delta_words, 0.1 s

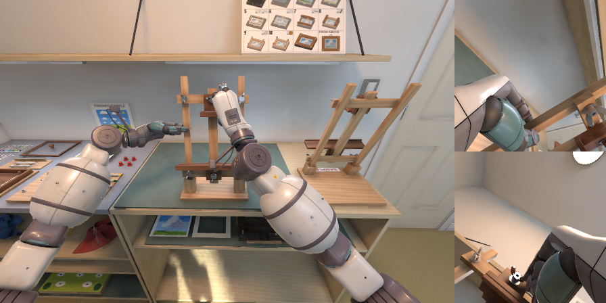R -25 145 597, -18 -4 98, -22 -97 -8, 0, tips 30 54 100, 25 63 155, 9 55 93. L -160 270 635, 100 0 -1, -1 -26 -96, 1, tips 22 -43 153, 24 -73 155, 9 -56 78. Base. Head 0 30. Camera 1393, 0 50 87, 100 0 0

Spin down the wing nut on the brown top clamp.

R down 12 near 5 tipaway 0t501501500i500498499m500500500 L right 0 close 1t503478492i504524490m500500500 B500500500
